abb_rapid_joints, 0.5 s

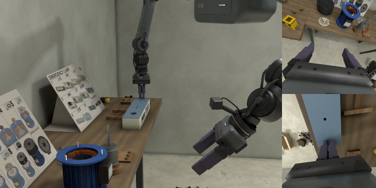R joints 31 94 -108 96 -13 -3 -148, 95 -604 898, -1 0 -100, 84 -55 -1, 8. L joints -9 66 -9 85 -41 14 -134, 466 464 1012, 54 -48 -69, -58 -81 11, 94. Torso joints 628. Base. Camera 974 1170 1383, -43 -87 -23, -90 44 -2
T_ROB_R: MoveAbsJ [30.8,94.2,-108.0,96.2,-13.3,-2.6,-147.7], vmax, fine, tool0;
T_ROB_R: g_MoveTo 8.1;
T_ROB_L: MoveAbsJ [-8.6,65.6,-9.2,85.3,-41.0,14.5,-134.1], vmax, fine, tool0;
T_ROB_L: g_MoveTo 94.0;
Set_torso [628.1];
Set_base [0.0,0.0,0.0];

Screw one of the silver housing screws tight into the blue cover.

T_ROB_R: MoveAbsJ [30.5,93.9,-107.9,96.2,-13.0,-3.1,-122.5], vmax, fine, tool0;
T_ROB_R: g_MoveTo 0.0;
